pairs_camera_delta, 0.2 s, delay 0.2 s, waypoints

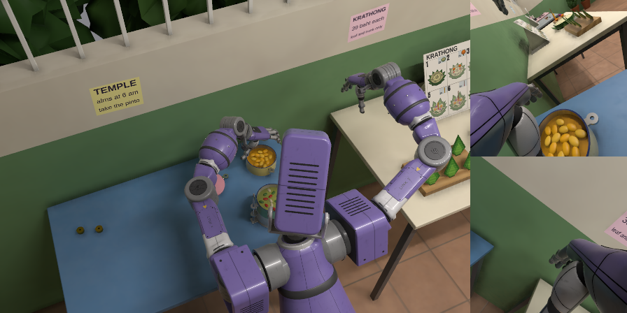R 424 -205 1687, 2 62 79, -40 -71 57, 96, tips 15 -12 123, 21 106 124, 4 106 125, -13 107 122. L 99 -22 1802, 5 61 79, -86 43 -27, 96, tips 15 32 110, 21 -126 111, 4 -126 111, -13 -127 108. Base. Camera 1502, -2 -62 -79

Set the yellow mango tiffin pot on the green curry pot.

R: position x=+0 y=+0 z=+0 thumb thumb_x=+0 thumb_y=+0 thumb_z=+0 index index_x=+0 index_y=+0 index_z=+0 ring ring_x=+0 ring_y=+0 ring_z=+0 | L: position x=+1 y=+4 z=+6 rotation rx=+0.1 ry=-0.1 rz=-0.4 thumb thumb_x=+0 thumb_y=+0 thumb_z=+0 index index_x=+0 index_y=+0 index_z=+0 middle middle_x=+0 middle_y=+0 middle_z=+0 ring ring_x=+0 ring_y=+0 ring_z=+0 | base forward=+0 left=+0 turn_left=+0.0
